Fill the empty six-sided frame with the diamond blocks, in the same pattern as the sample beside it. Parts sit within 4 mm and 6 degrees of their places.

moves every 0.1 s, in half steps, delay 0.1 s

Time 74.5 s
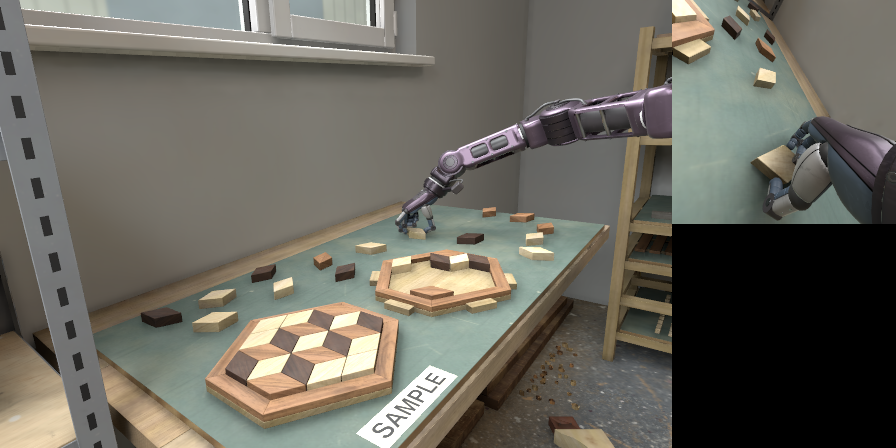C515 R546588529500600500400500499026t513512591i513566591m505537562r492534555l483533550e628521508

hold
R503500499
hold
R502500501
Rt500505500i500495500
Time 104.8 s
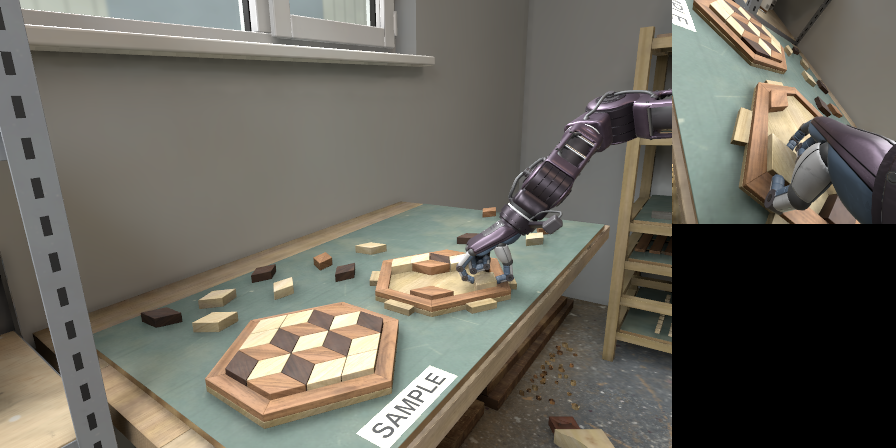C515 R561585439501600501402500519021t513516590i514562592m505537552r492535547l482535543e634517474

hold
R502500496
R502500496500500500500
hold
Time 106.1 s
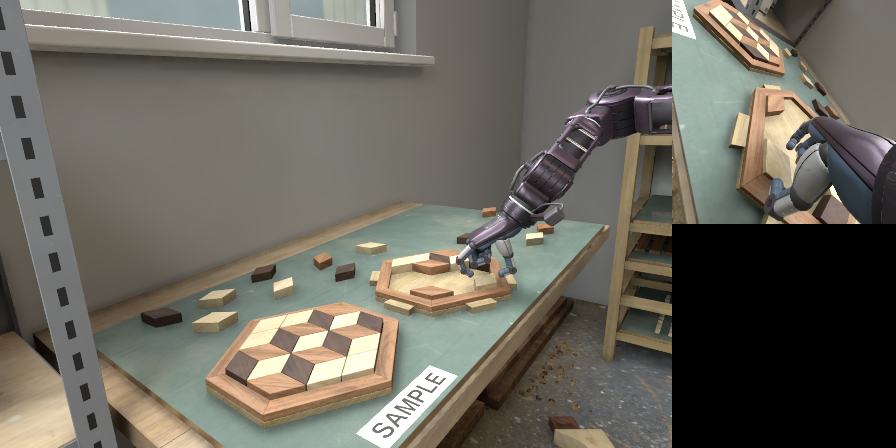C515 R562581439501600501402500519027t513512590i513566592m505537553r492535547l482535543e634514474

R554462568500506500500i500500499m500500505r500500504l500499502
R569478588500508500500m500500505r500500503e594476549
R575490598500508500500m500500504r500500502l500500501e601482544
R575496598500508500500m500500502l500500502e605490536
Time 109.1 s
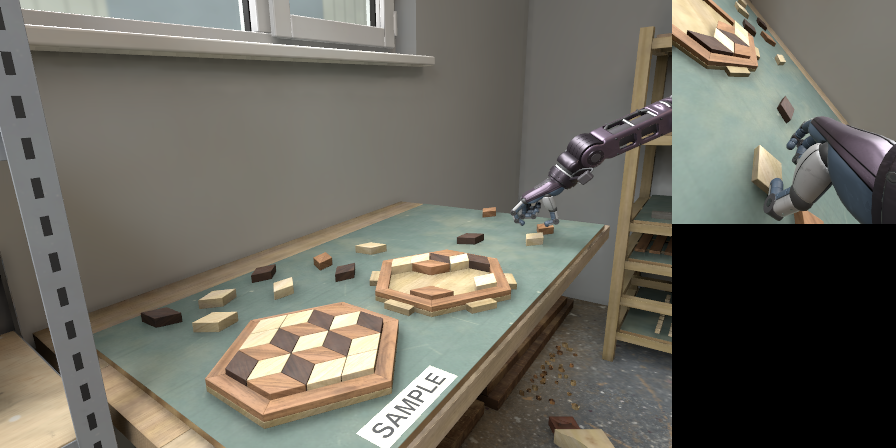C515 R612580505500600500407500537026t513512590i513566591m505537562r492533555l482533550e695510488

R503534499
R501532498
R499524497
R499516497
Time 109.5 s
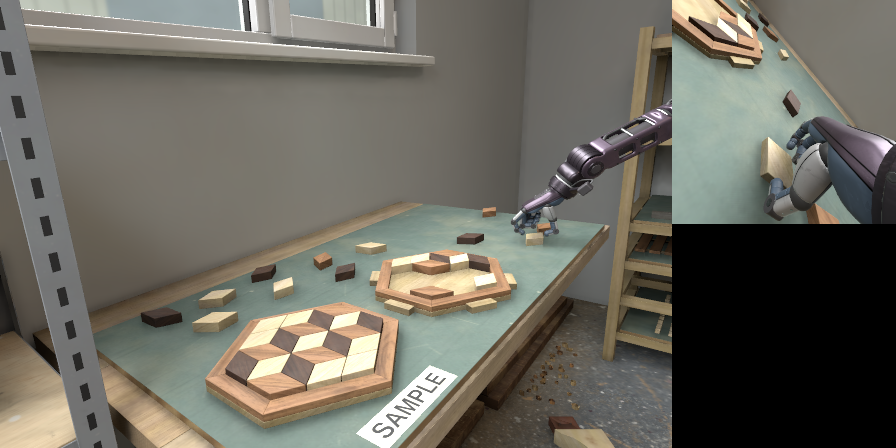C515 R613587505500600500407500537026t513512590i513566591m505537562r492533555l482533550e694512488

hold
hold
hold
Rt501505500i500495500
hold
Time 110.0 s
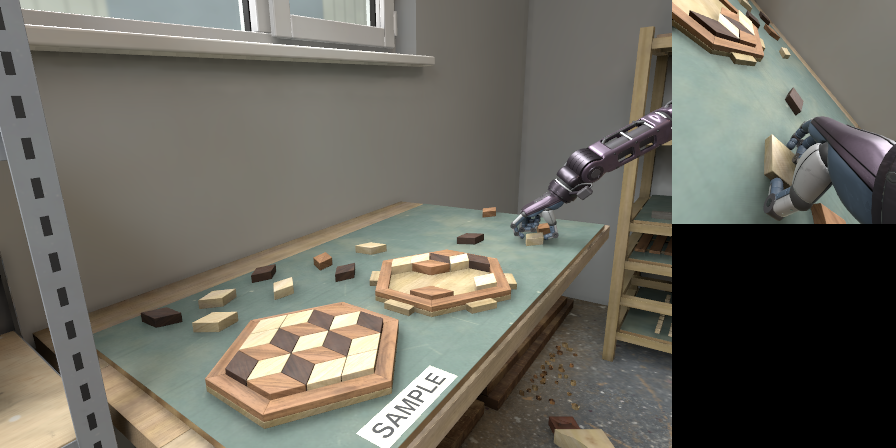C515 R613588505500600500407500537026t513512590i513566591m505537562r492533555l482533550e693513488

hold
Rt500498500i500499500
Rt500501499i501497499m500500499r500500499
Rt500504499i501494498m500500497r500500497l500500498
R499496497t500506499
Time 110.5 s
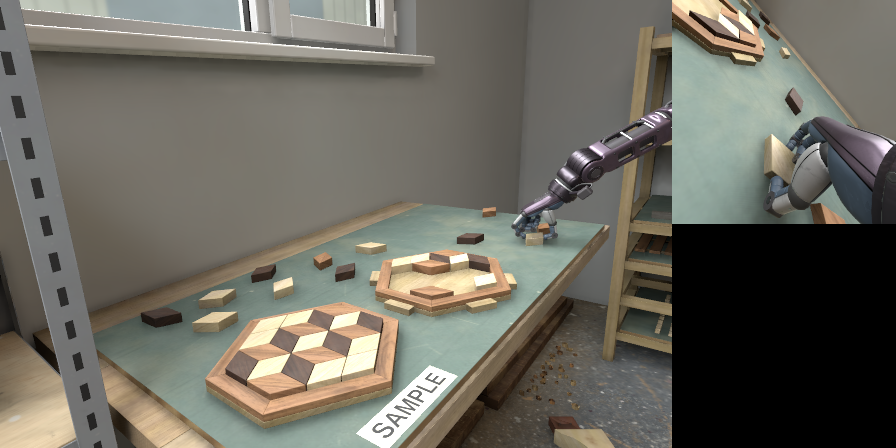C515 R613588505500600500407500537022t513514590i514562591m505537562r492533555l482533550e693513488

R499486497t500506499i501493498m500500497
R500470496t501507499i501493499m500500497r500500498l501500498
R493450488500498500500r500500498
R480436477500496500500m500500497r500500498l500500498
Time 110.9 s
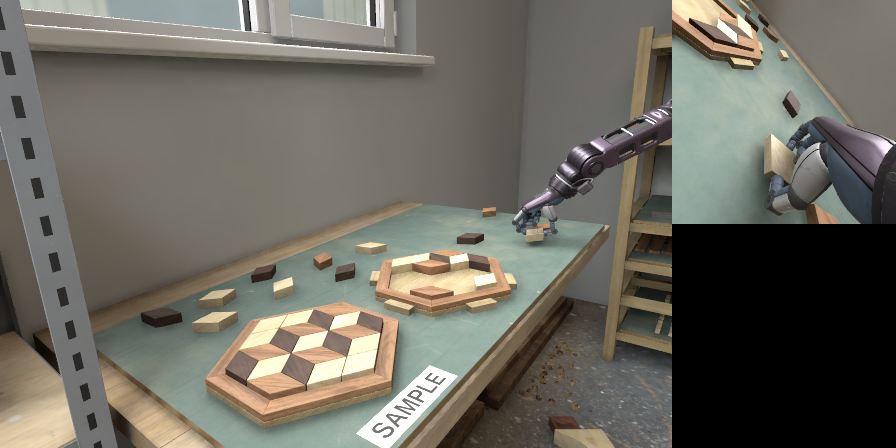C515 R613584505500600500407500537021t514516591i514561591m505537557r492533552l483533547e694512488

R453440449500494500500e479474503
R431454421500492500500t500507498i501493498m500500498r500500498l500500498e444472507
R415476404500492500500m500500498r500500498e423484508
R412492401500492500500e412496505
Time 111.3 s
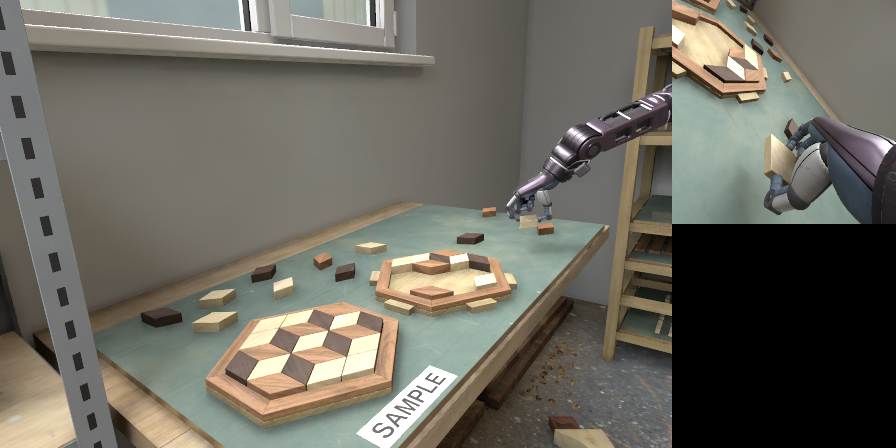C515 R602573494500600500406500533021t514516591i514561592m505537555r492533550l482533545e690507489

R411500398500492500500e399498499
R411500398500492500500m500501499r499501499l500501499
R410498400500492500500
R412500401499492502500
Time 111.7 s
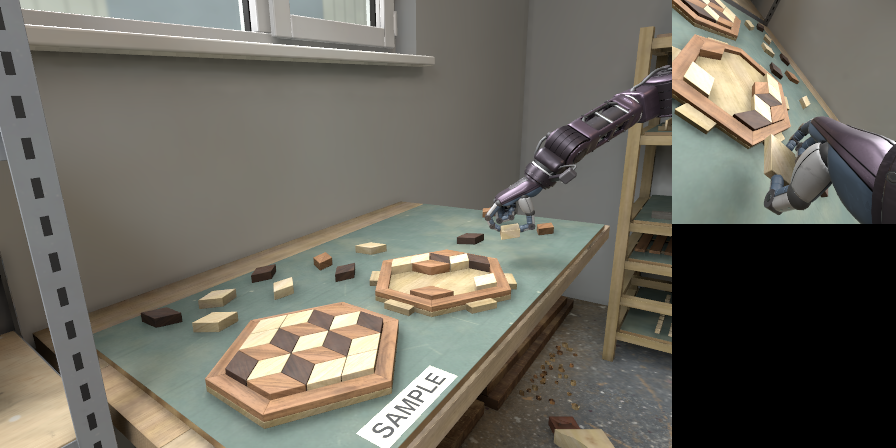C515 R584573474500600500404500528021t514516591i514561592m505537553r492534548l482534544e670507488

R416502402499490502500e394504467
R420506407499492502500r500501499l500501499
R436516425500492500500
R451524444
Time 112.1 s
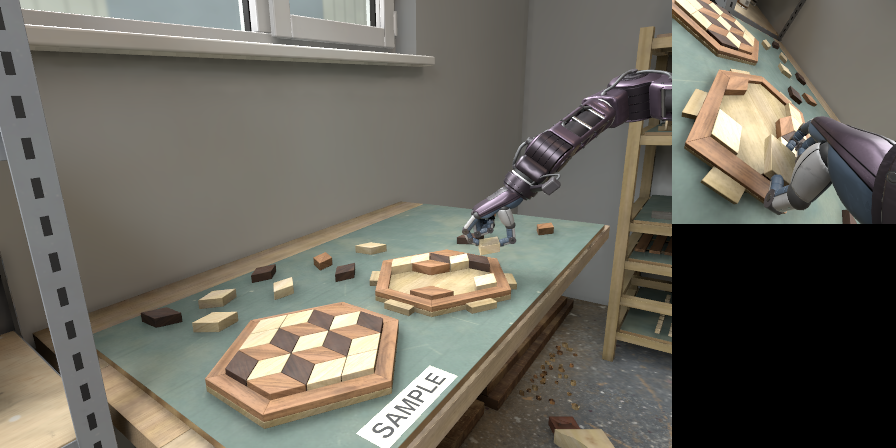C515 R567574455500600500403500522021t514516591i514561592m505538553r491534548l482535543e648508482

R473526467499496502500
R489520486
hold
R501502498
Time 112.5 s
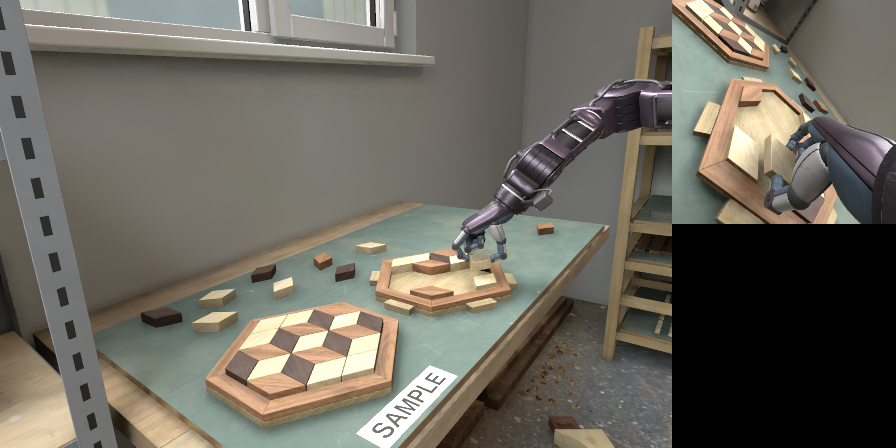C515 R562579449499600499402500520021t514516591i514561592m505538553r492535547l482535543e640512478

hold
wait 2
R503502499501498498500
R504508500
R504514500
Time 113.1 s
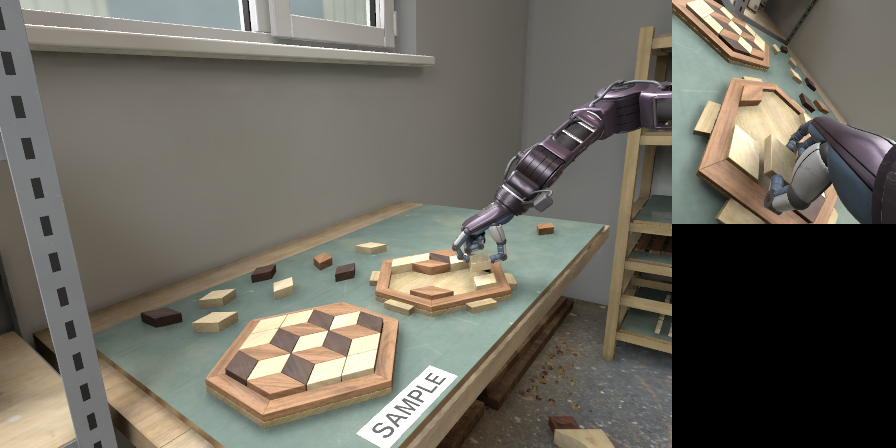C515 R562580449499600499402500519021t514516591i514561592m505538553r492535547l482535543e640512478

R503520499
R501520498
R502518496
R503514495
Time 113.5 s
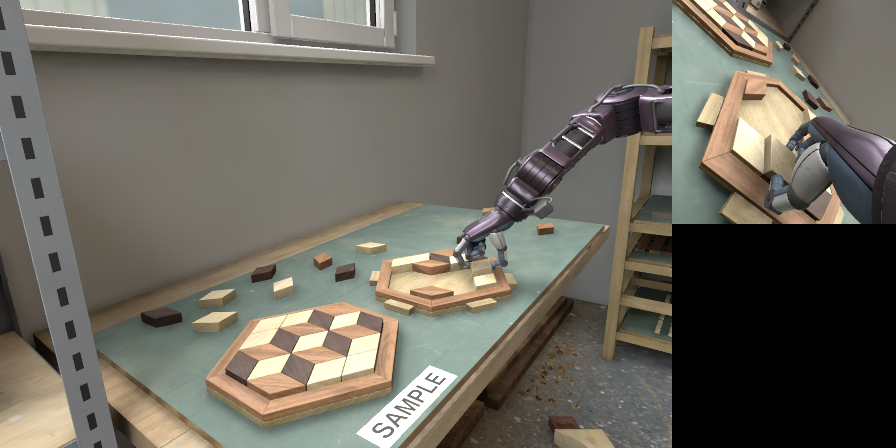C515 R563583450500600499402500519021t514516591i514561592m505538553r492535547l482535543e640515478

R504508495
R504504495
hold
hold
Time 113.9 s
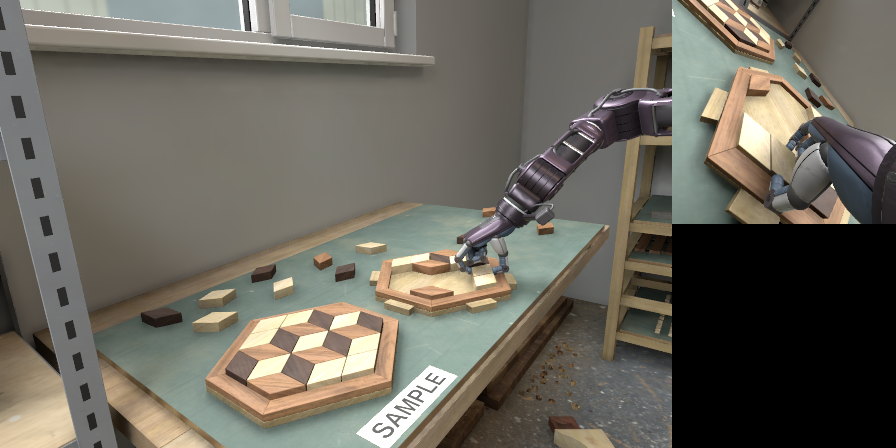C515 R563585449500600499402500519021t514516591i514561592m505538553r492535547l482535543e640516478

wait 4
R502500496
hold
hold
Rt500503499i500496499r500501500
Rt500499500i500499500r500500499
R502498496t500497500i500502500r500499500
R501494498t499496500i500503500r500499500
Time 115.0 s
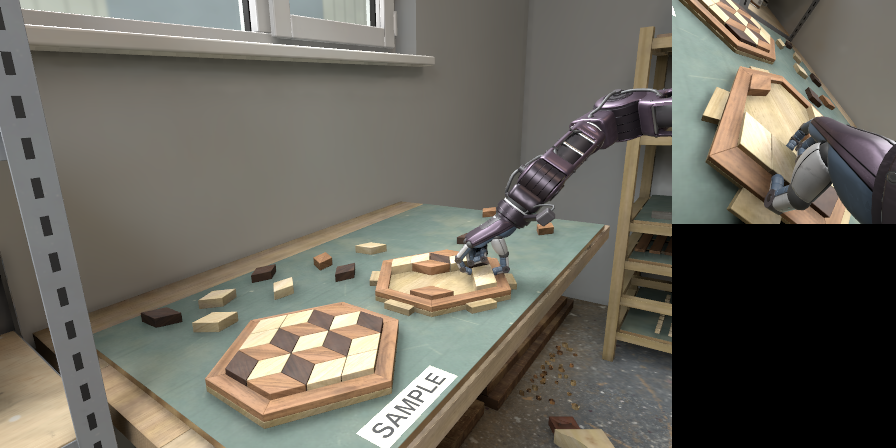C515 R564586449500600499402500519022t513516591i513563592m505538553r492535547l482535543e640517478

R501482498e499478502
R502468501500500500500t500498500r500501500e501470503
R511452510498508499500i500501500m500499502r500500501l500500501
R523444526500518500500m500499505r500501504l501498502
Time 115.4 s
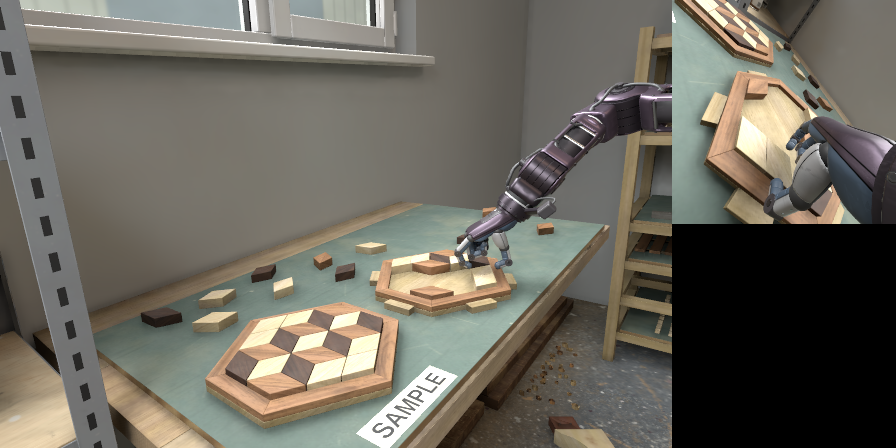C515 R564581449500600499402500519027t513512591i513565592m505538553r492535547l482535543e640513478

R548454554500528500500m500498506r500499504l500498504
R570470577500534500500t500501500m500499506l500499503
R582484594501538498500m500500504r500499505e588488533
R583494595501540498500m500501503r500500504l500500501e586490528
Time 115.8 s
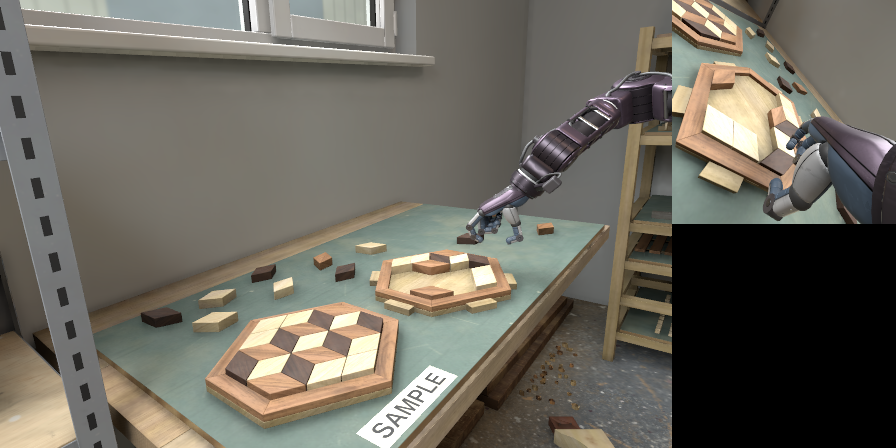C515 R575573462499600499408500539026t513512591i513566592m505536560r492534551l482533546e651509484

R582498594501540498500l500500501
R582500594503540499500l500500501
R582502594503538499500r500500501l500500501
R582498592501538498500l500500501
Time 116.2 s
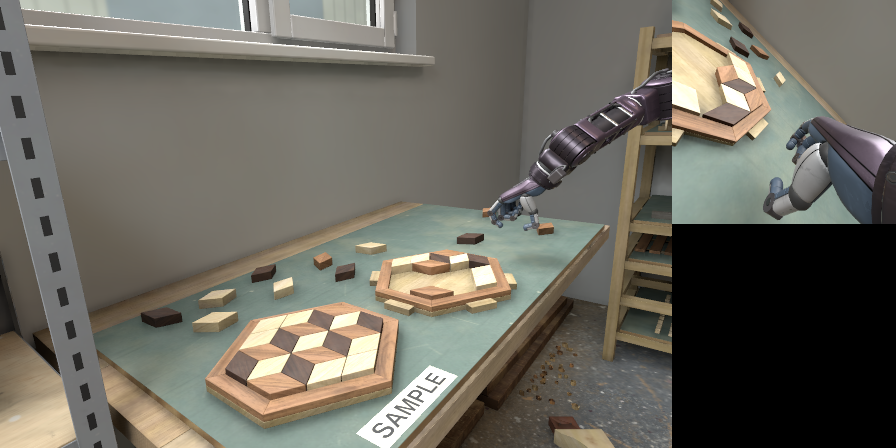C515 R592573482500600499422500563026t513513591i513566592m505537562r492534555l482533548e669508488

R582498594501540498500l501500501e579500502
R580498593503540499500l501500502e570498498
R582498594503538499500e569502495
R582498594500538500500e563504492
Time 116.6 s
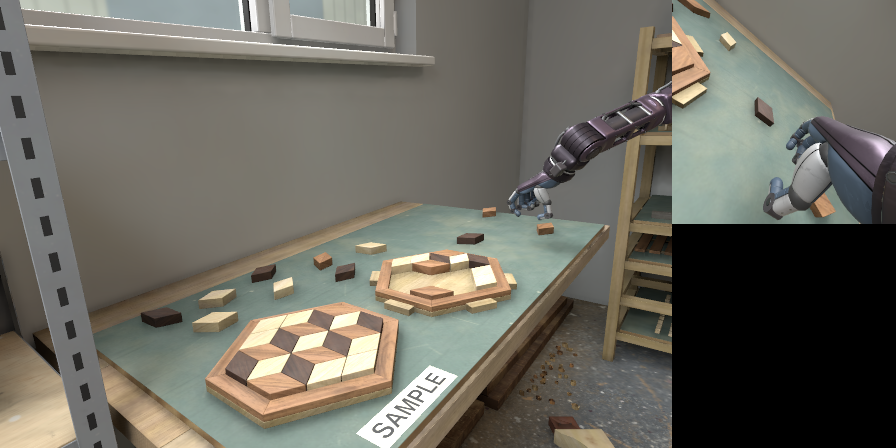C515 R608573501500600500442500582026t513513591i513566592m505537562r492534556l482533549e685509489

R579504591500540500500
R573512583501538498500
R559522568501534498500
R541530548501528498500
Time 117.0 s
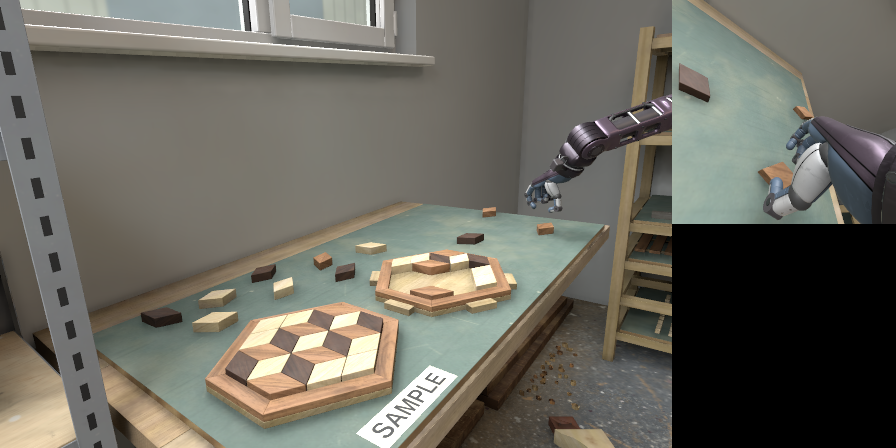C515 R624575519500600499466501594026t513513591i513566592m505537562r492534556l482533550e696510488

R521528526503520499500
R507520508503512499500
R501510498
R499504497500502500500
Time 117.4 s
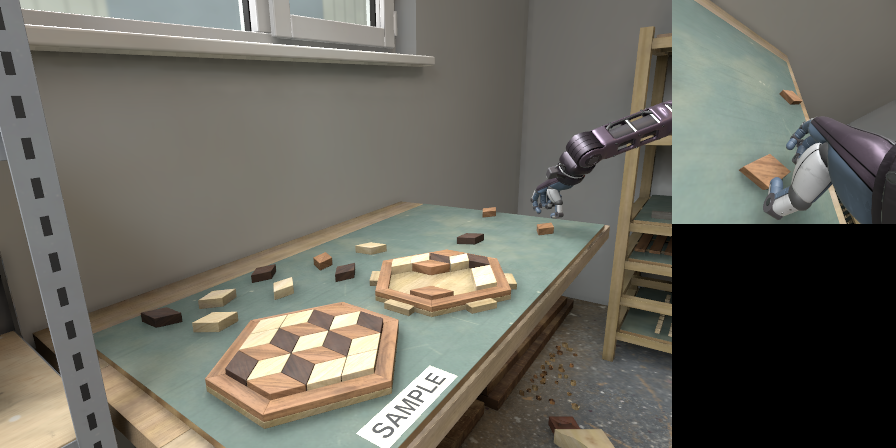C515 R628580524500600500478500598026t513513591i513566592m505537562r492534556l482533550e696512488

R499500497
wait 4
R498498499
hold
hold
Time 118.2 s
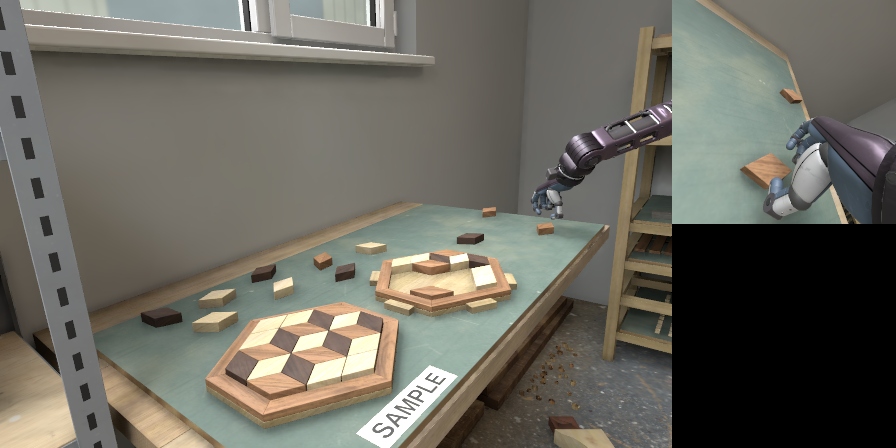C515 R628580524500600500479500598026t513513591i513566592m505537562r492534556l482533550e696513488

R499498497
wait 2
R501508498
R502516496
R502526496
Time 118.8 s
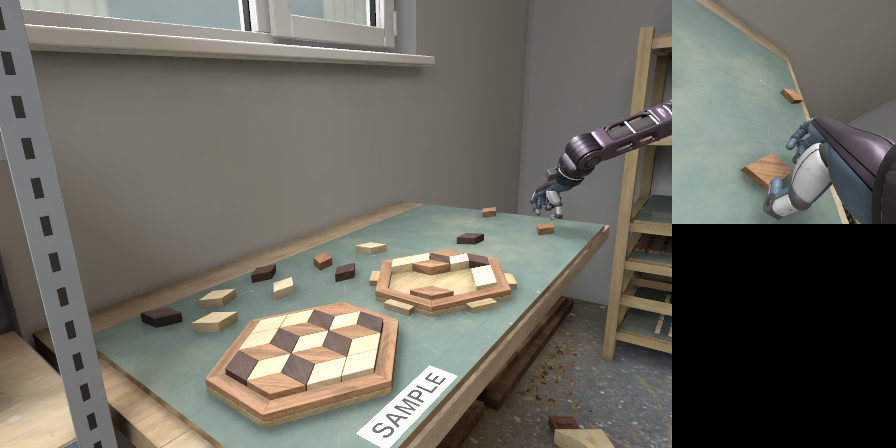C515 R628581524500600500479500598026t513513591i513566592m505537562r492534556l482533550e696513488

R501528498
R501526498
R501516498
hold
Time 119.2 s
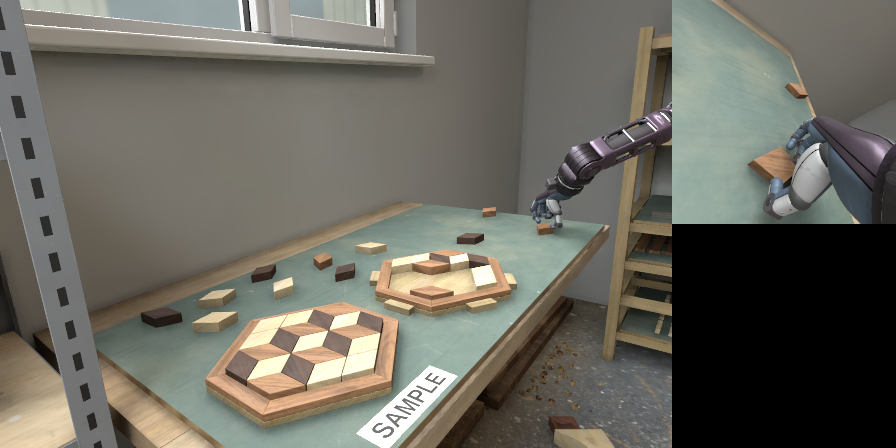C515 R628586524500600500479500598026t513513591i513566592m505537562r492534556l482533550e695515488

hold
hold
Rt500505500i500495500
hold
Ri500495500
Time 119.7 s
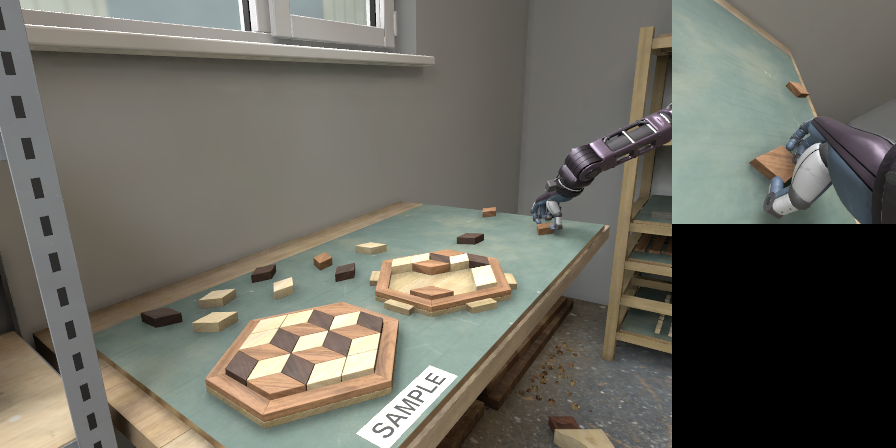C515 R628587524500600500479500598023t513515591i513564592m505537562r492534556l482533550e694515488

Rt500498500i500499500
Rt500500499i500497498m500500499r500500499
Rt501502499i501496498m500500497r500500498l500500498
R501492498i501495498r500500497
R499480497t500504500m500500497l500500498e504488500
R497462496502494501500t500505499i501495499m500500497r500500498l500500498e511482501
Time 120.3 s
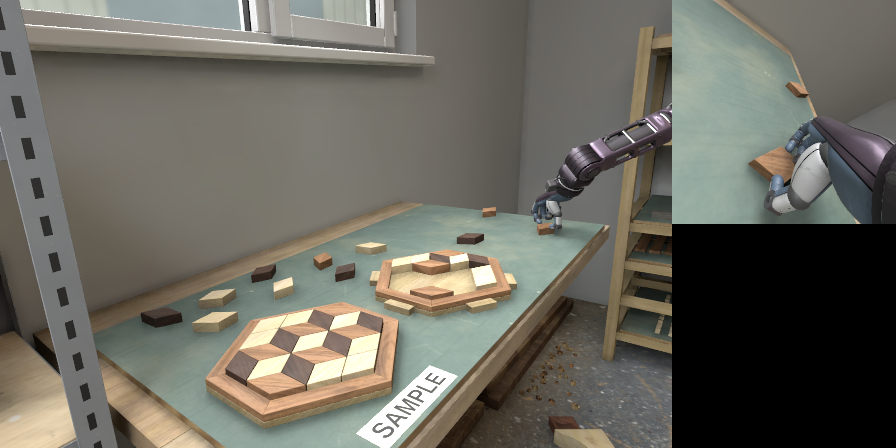C515 R628586524500600500479500598021t514516590i514561591m505537560r492534554l482533548e695515488

R494446493503480499500t500506499i501494499r500500498
R480440477502462496500t500507498i501493498m500500497r500500498l500500498
R457438455503446495500
R437452437503438495500t500507498i501492498m500500498r500500498l501501498
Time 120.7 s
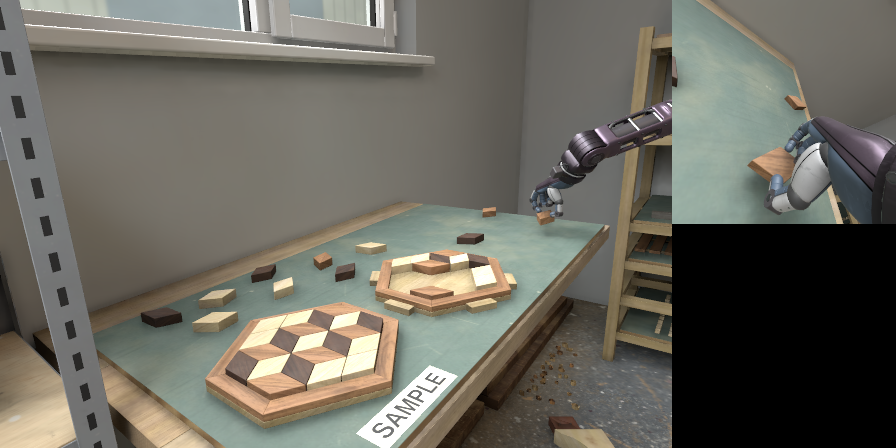C515 R627577522501600501466499594020t514516591i514561591m505537556r492534551l482533546e698511487

R423472424503434495500
R419488419504434495500m500501498r500500498l500501498
R420498418504434495500e450488507
R420500418504434495500e444486507
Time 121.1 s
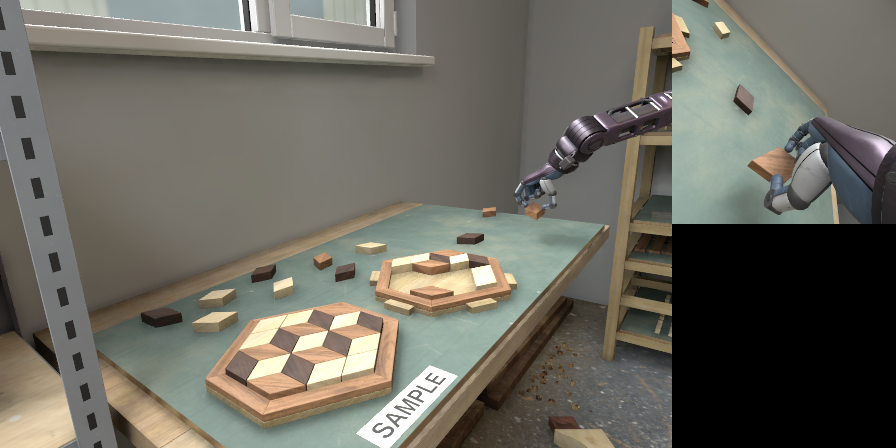C515 R613570509504600505428500570021t514516591i514561592m505537554r492534549l482534544e693509488

R420498418505434498500m500500499r500501499l500501499e438484504
R420498418505432498500
R421498418504432500500
R421500418504434500500
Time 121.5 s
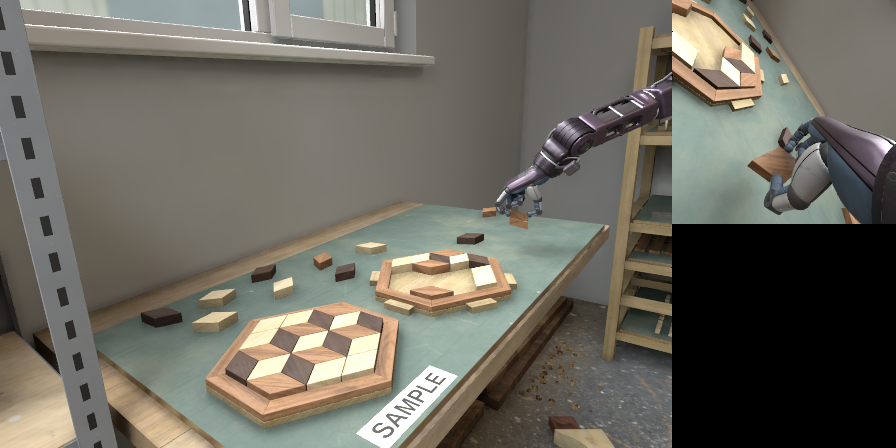C515 R596570493503599510405500530021t514516591i514561592m505538553r492534548l482535543e681506489

R423500419506436501500r499501499
R421500418506434501500
R421500418505434503500e416496482
R425502420507434503500e417506478
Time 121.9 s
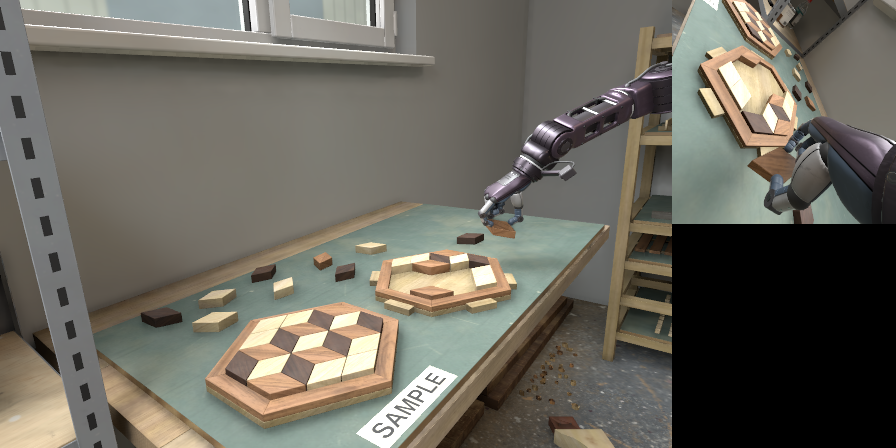C515 R580571477498599514401500483021t514516591i514561592m505538553r491535547l482535543e665505487

R428504424507434503500e421522476
R437512432505438504500e430538476
R451520446505444504500e446550479
R468522465503456504500e464546483
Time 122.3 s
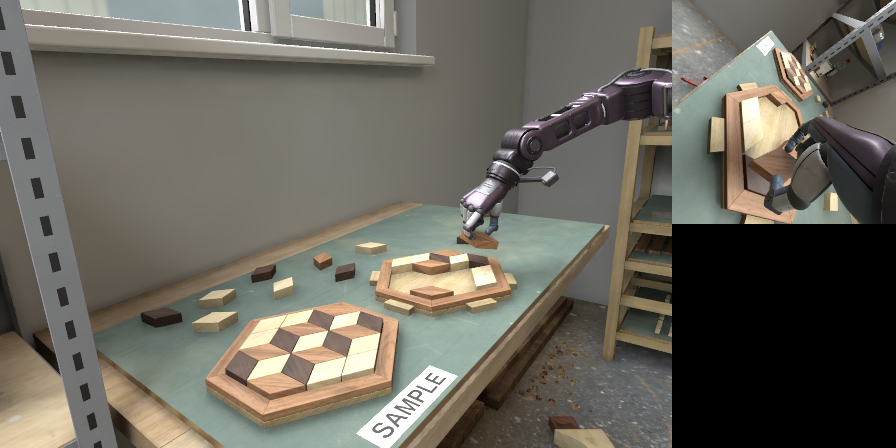C515 R565572462489598515419500442021t514516591i514561592m505538553r491535547l482536543e649508483

R486520482503472504500e480538491
R496512494501486503500e493522497
Re498508499
R501498498
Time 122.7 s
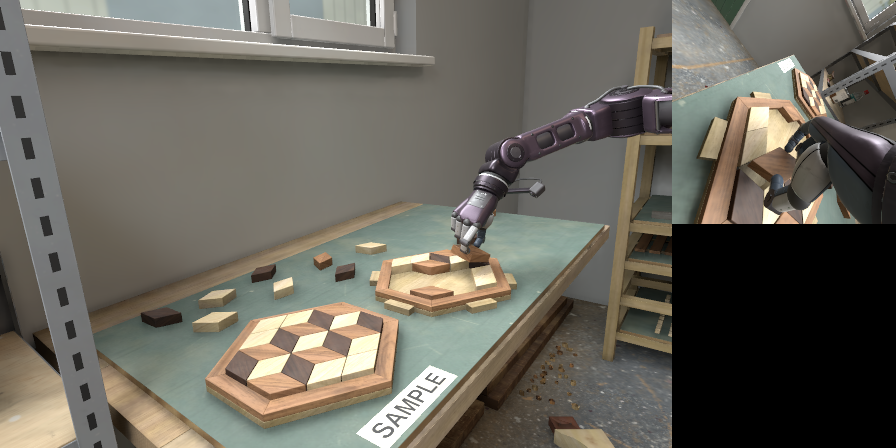C515 R560576457484598513434499425021t514516591i514561592m505538553r491535547l482536543e644516480

hold
hold
hold
hold
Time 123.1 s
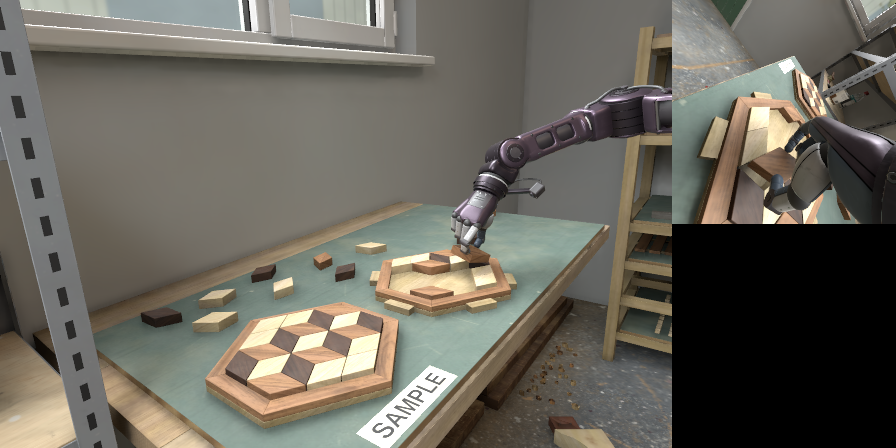C515 R560576457484598513434499425021t514516591i514561592m505538553r491535547l482536543e644515480

hold
R501502498500498500500
R500506500498498499500
R500508500
R500508500
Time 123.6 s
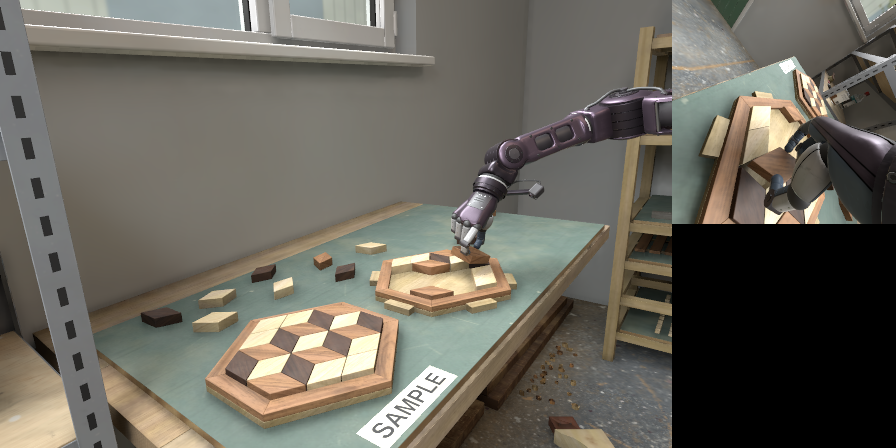C515 R560577457484598512435499424021t514516591i514561592m505538553r491535547l482536543e644516480

R499506497
R500506496499500497500
R500506496494500493500
R498508499489500486500
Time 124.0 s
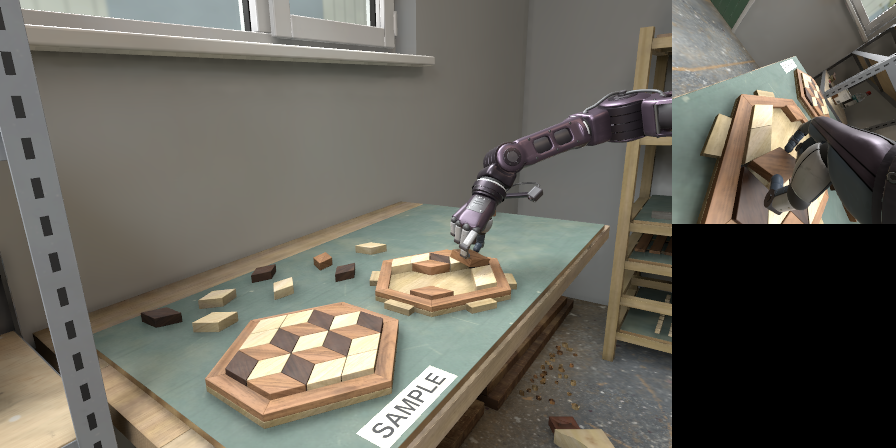C515 R560579457486598511435499424021t514516591i514561592m505538553r491535547l482536543e643518480

R496510503483500481500
R494510504482500478500
R496514503482500478500
R497514501484500482500
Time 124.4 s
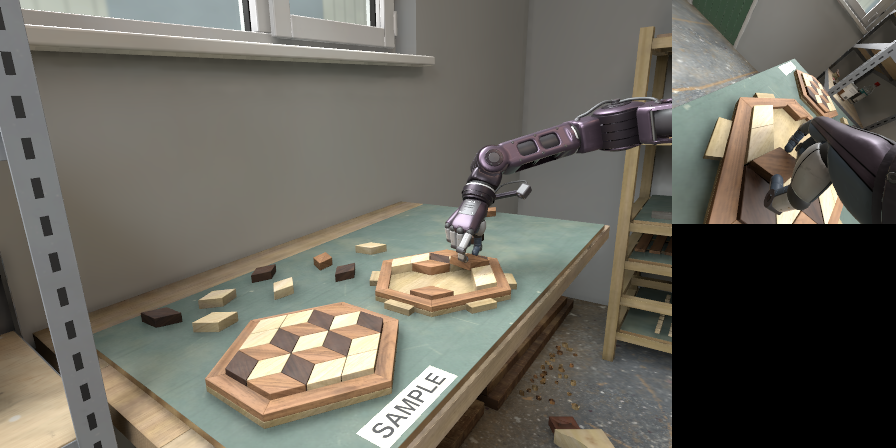C515 R560581458499600500434499424021t514516591i514561592m505538553r491535547l482536543e639522477

R500512500490500489500
R502508501
hold
R502500501
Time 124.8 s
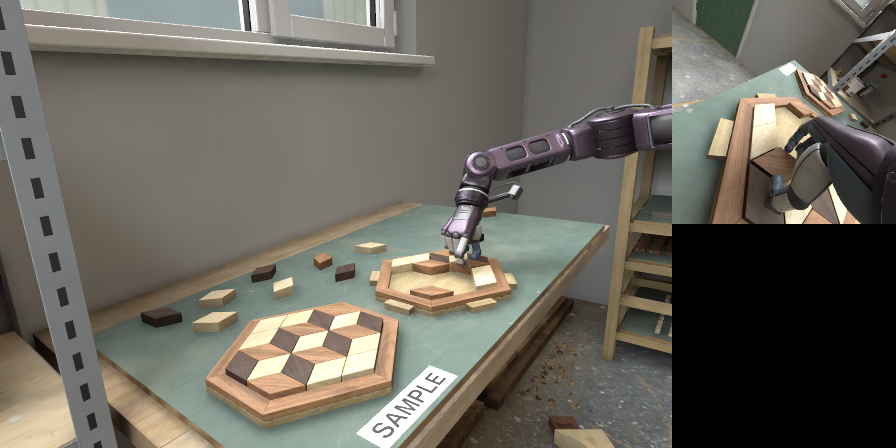C515 R560583458506600493434499425021t514516591i514561592m505538553r491535547l482536543e634525473

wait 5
R501500498
hold
hold
R501502498t500504499i500496499
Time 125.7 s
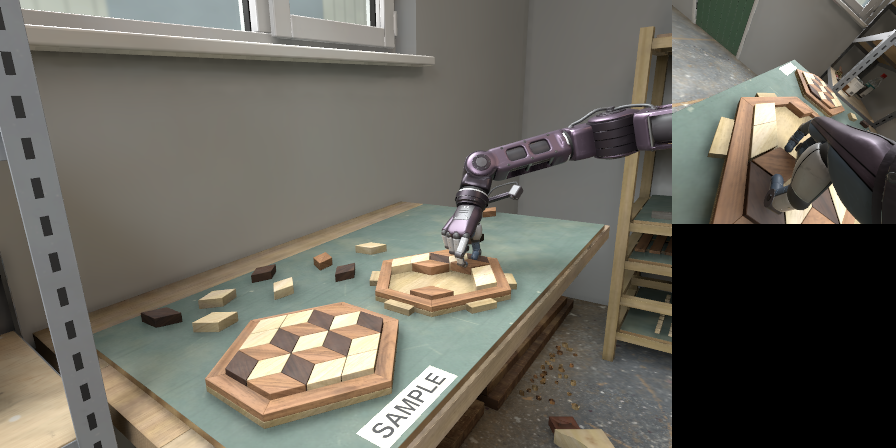C515 R560583458506600493434499425021t514516591i514561592m505538553r491535547l482536543e635525473

Rt500499500i500499500
R501500498t500497500i500502500
R501494498t498495501i500504500
R501482498t499495501i500505500
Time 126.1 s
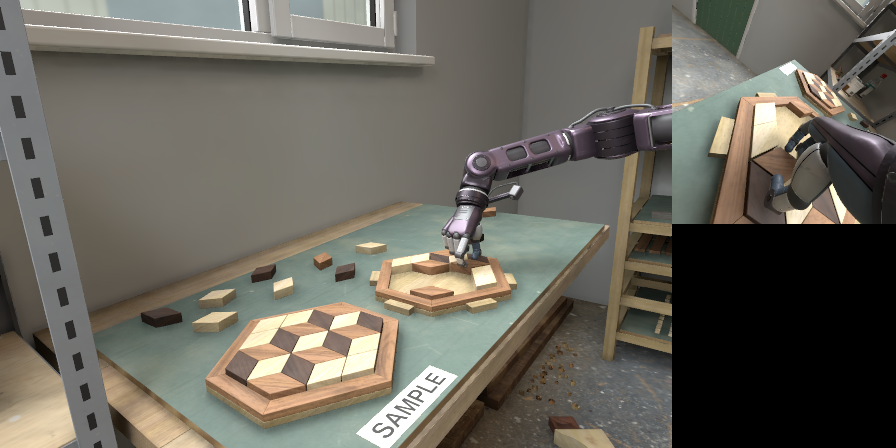C515 R560583458506600493434499425021t514516590i514561592m505538553r491535547l482536543e635525473

R501468498500502500500t500497500m500500501r500500501l500500501
R503454499498514499500t500500499i499502499m500499505r500500503l500498502
R506446507496532498500t500501499r500499503l501497503e529458527
R516438532495550496500m500500505r500499506l500499503e547442536
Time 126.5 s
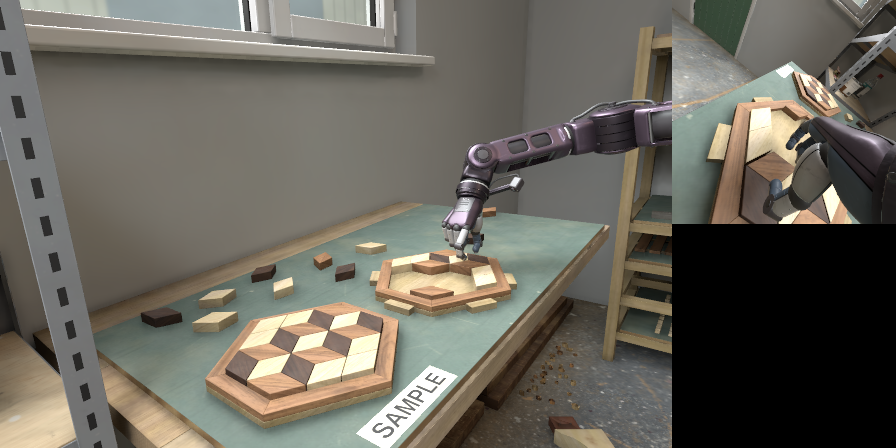C515 R560578459506600493432499427028t513512591i514566592m505537554r491535548l482535544e636522475

R526438557494562495500m500500505r500499504l500500502
R536454579493570497500r500500504l500500501
R540476588493570497500m500500503l500500501
R544490594492570498500r500500502l500500501
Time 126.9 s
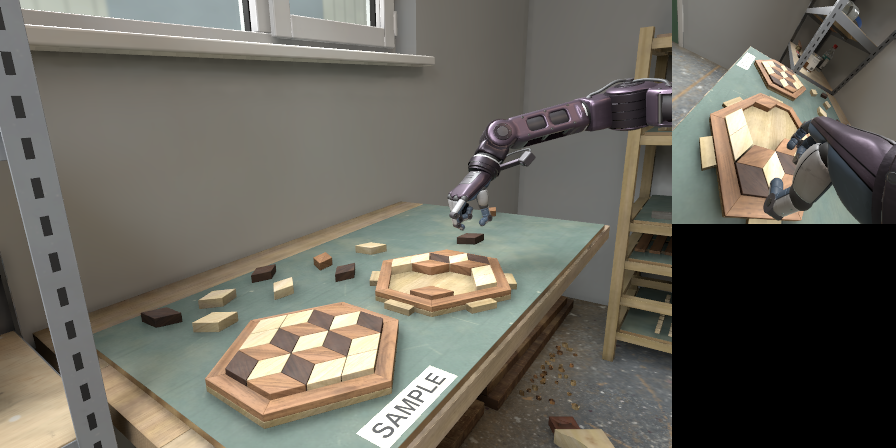C515 R565567469504599487408499460027t513513590i513567591m505537561r491534554l482534547e648511482

R544496594492570498500m500500501l500500501e564472519
R544500594491570500500l501500501e558472514
R544498594491570500500l501500501
R546498595491572500500l500500501
